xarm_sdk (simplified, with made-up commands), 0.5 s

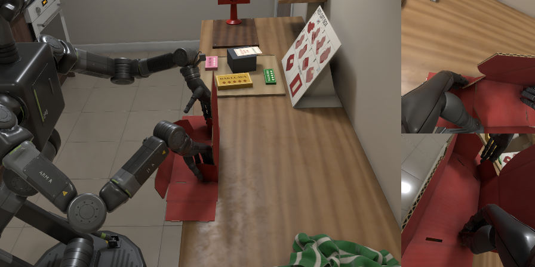R 535 -90 879, 26 -22 -94, 40 91 -11, 0, tips 14 36 124, 22 48 124, 4 48 123, -12 48 120, -27 48 109. L 531 159 939, -25 -78 -57, -80 -17 58, 95, tips 15 8 124, 21 -101 126, 5 -103 125, -13 -102 122, -28 -101 104. Base. Camera 582 -1081 1746, -3 81 -58, 100 0 -5
right.set_servo_cartesian([534.8, -90.2, 878.8, -173.6, 18.8, 158.6])
right.set_gripper_position(0)
right.move_thumb(13.9, 36.0, 124.0)
right.move_index(21.6, 48.1, 124.0)
right.move_middle(3.6, 48.3, 123.4)
right.move_ring(-12.4, 48.1, 120.4)
right.move_little(-26.8, 48.4, 108.6)
left.set_servo_cartesian([531.5, 159.3, 938.8, 134.5, -35.3, -47.6])
left.set_gripper_position(838)
left.move_thumb(14.9, 7.5, 124.4)
left.move_index(21.0, -101.3, 125.5)
left.move_middle(4.7, -102.9, 125.0)
left.move_ring(-12.8, -101.5, 121.6)
left.move_little(-27.7, -100.9, 104.2)
base.move(0.0, 0.0, 0.0)

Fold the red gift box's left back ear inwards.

right.set_servo_cartesian([533.0, -91.9, 863.7, -172.8, 18.0, 158.9])
right.move_thumb(18.0, 63.7, 111.9)
right.move_index(19.8, 37.3, 118.9)
right.move_middle(4.6, 44.6, 121.5)
right.move_ring(-12.2, 47.2, 120.0)
right.move_little(-26.7, 48.2, 108.6)
left.set_servo_cartesian([506.4, 90.4, 936.0, 137.9, -35.5, -50.5])
left.set_gripper_position(827)
left.move_thumb(14.9, 7.2, 124.6)
left.move_index(20.9, -101.2, 125.6)
left.move_middle(4.3, -101.0, 125.2)
left.move_ring(-12.7, -101.0, 121.6)
left.move_little(-27.6, -101.1, 104.4)
base.move(0.1, 0.1, 0.1)
